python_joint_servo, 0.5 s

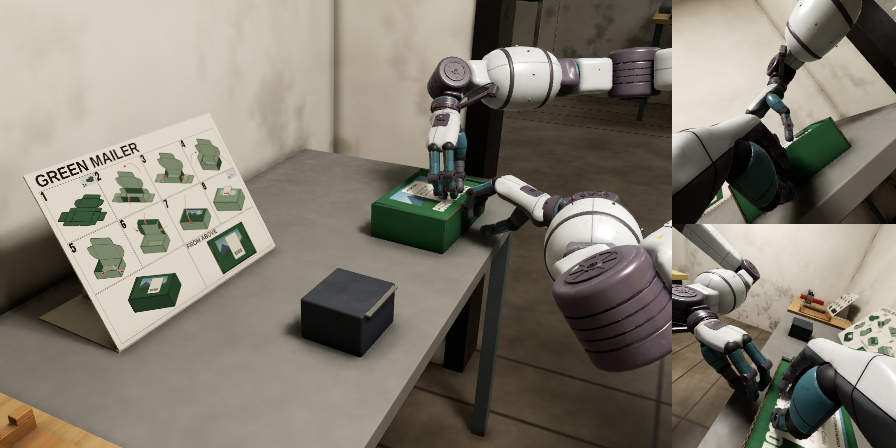R joints 99 29 -75 74 114 -74 -49, 756 -4 97, -27 9 -96, 0 100 9, 29, tips 23 33 153, 30 82 154, 6 83 154. L joints 80 44 -90 123 -29 -68 93, 681 18 48, 66 -14 -74, -72 16 -68, 22, tips 21 -37 153, 30 -79 155, 5 -79 154. Torso joints 431. Base. Camera 323 1223 596, 46 -78 -42, -86 -51 0
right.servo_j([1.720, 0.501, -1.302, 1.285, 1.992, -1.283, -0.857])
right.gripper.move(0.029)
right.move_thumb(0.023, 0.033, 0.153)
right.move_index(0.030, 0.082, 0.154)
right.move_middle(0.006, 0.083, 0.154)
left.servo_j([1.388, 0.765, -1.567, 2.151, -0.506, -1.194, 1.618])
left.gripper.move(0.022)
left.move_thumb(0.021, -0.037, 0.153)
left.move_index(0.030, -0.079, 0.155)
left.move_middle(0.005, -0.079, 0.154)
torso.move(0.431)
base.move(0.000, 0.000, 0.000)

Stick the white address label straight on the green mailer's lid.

right.servo_j([1.767, 0.546, -1.283, 1.329, 2.020, -1.318, -0.812])
right.gripper.move(0.030)
right.move_thumb(0.022, 0.033, 0.154)
right.move_index(0.030, 0.083, 0.154)
right.move_middle(0.006, 0.084, 0.154)
left.servo_j([1.472, 0.978, -1.581, 2.189, -0.505, -0.774, 1.663])
left.gripper.move(0.023)
left.move_middle(0.006, -0.080, 0.155)
base.move(0.000, 0.000, 0.001)
